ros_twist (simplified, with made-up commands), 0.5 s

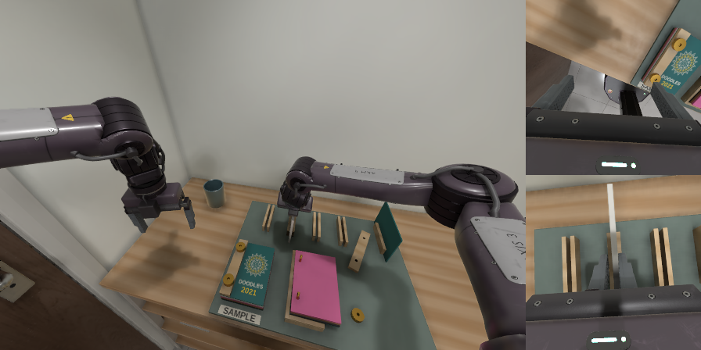R 632 -180 128, 53 -18 -83, -33 -94 0, 13. L 481 199 263, 0 0 -100, 0 -100 0, 110. Base. Camera 144 -9 659, 80 -9 -60, -11 -99 0

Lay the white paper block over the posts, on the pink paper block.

right_twist: {linear: {x: -0.004, y: 0.001, z: 0.028}, angular: {x: 0.00, y: 0.00, z: 0.00}}
right_gripper: {position: 0.000}
left_twist: {linear: {x: 0.000, y: 0.000, z: 0.000}, angular: {x: 0.00, y: 0.00, z: 0.00}}
left_gripper: {position: 0.110}
cmd_vel: {linear: {x: 0.000, y: 0.000}, angular: {z: 0.000}}
